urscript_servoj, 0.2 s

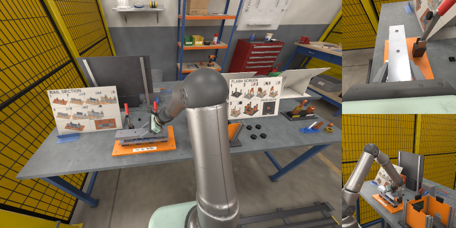R joints -11 25 -3 117 70 55 48, 485 239 113, 1 77 -64, 100 -2 0, 52. Torso joints 460. Base. Camera 16 139 659, 74 -10 -67, -14 -99 0
servoj([-0.1977, 0.4403, -0.0535, 2.0422, 1.2185, 0.9602, 0.8407])
rq_move(135)
set_torso([0.460])
set_base([0.000, 0.000, 0.0000])

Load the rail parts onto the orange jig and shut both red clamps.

servoj([-0.1927, 0.4496, -0.0536, 2.0379, 1.2150, 0.9662, 0.8300])
rq_move(158)
set_base([0.000, 0.000, -0.0001])
